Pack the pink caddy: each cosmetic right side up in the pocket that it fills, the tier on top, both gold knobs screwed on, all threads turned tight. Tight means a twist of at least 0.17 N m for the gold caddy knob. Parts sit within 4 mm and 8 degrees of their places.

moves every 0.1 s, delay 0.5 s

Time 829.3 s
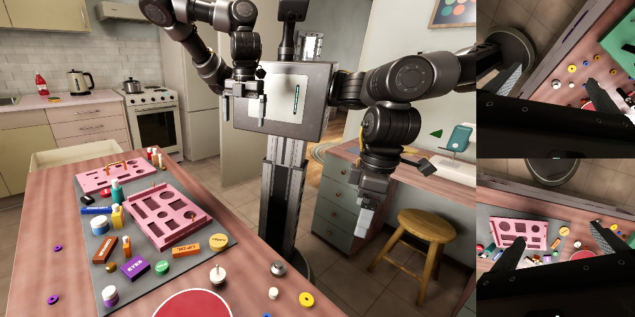C525 R506552425500600500589500454110e446469442 L572585352500600500454500411110e630500359

R495508488500509500500
R492520483500513500500e499509492
R489532478500516500500e500512489
R488539475500518500500e500519484
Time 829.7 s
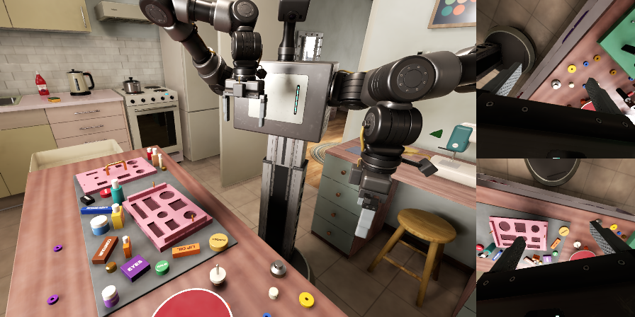C525 R506552425500600500589500454110e446469442 L572585352500600500454500411110e630500359

R489544475500519500500e498529479
R489546475499519500500
R488547475499519500500
R488548475499518500500
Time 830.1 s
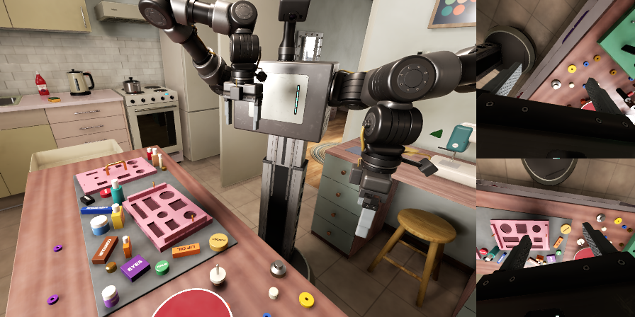C525 R504555421500600500583500445080e446471440 L572585352500600500454500411110e630500359

R488549476500518500500
R489550476500518500500
R490548477499518500500
R490549477499517500500
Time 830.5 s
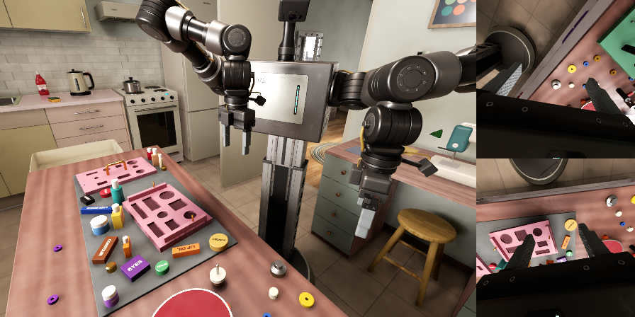C525 R499574410500600500564500423075e445485431 L572585352500600500454500411110e630500359

R490549478499517500500
R490550478499516500500
R490549479499516500500
R491548480500514500500
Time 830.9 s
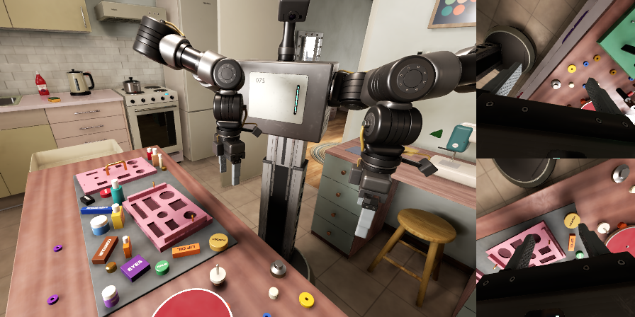C525 R494591401500600501546501411075e444497425 L572585352500600500454500411110e630500359

R493542484500512500500
R495536488499509500500
R498524493499505500500
R499516497499502500500
